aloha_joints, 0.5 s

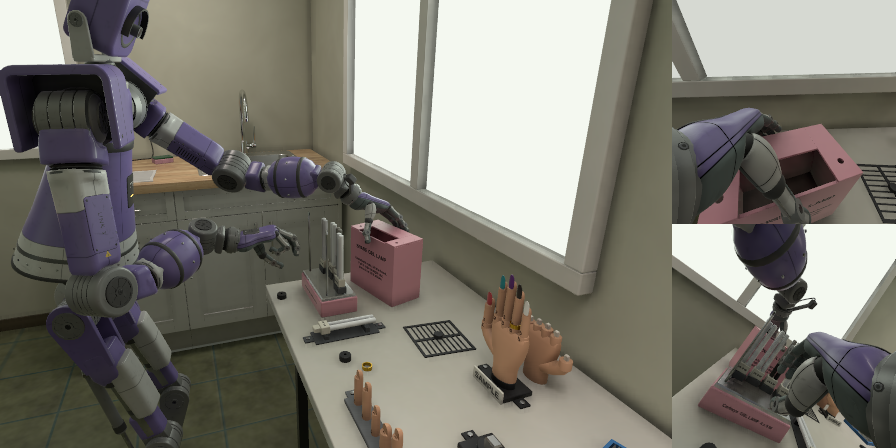R joints 12 16 -56 111 -60 -58 73, 395 17 136, 64 5 -77, 77 6 64, 36, tips 15 21 124, 24 72 125, 6 72 125, -10 40 66. L joints 58 9 -38 58 18 -48 64, 674 51 166, 22 -48 -85, -92 -40 -1, 96, tips 15 19 119, 21 -113 120, 4 -114 122, -12 -114 118. Torso joints 525. Base. Camera 336 -1073 607, 16 93 -33, 99 -17 0
[1.017, 0.157, -0.658, 1.005, 0.315, -0.842, 1.125, 1.00, 0.015, 0.019, 0.119, 0.021, -0.113, 0.120, 0.004, -0.114, 0.122, -0.012, -0.114, 0.118, 0.202, 0.285, -0.984, 1.930, -1.048, -1.005, 1.266, 0.38, 0.015, 0.021, 0.124, 0.024, 0.072, 0.125, 0.006, 0.072, 0.125, -0.010, 0.040, 0.066, 0.525, 0.000, 0.000, 0.000]

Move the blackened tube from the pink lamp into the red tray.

[1.043, 0.177, -0.638, 1.109, 0.330, -0.960, 1.127, 1.00, 0.015, 0.019, 0.119, 0.021, -0.113, 0.120, 0.004, -0.114, 0.122, -0.012, -0.114, 0.118, 0.202, 0.285, -0.984, 1.929, -1.048, -1.005, 1.266, 0.38, 0.015, 0.021, 0.124, 0.024, 0.072, 0.125, 0.006, 0.072, 0.125, -0.010, 0.041, 0.065, 0.525, 0.000, 0.000, 0.000]
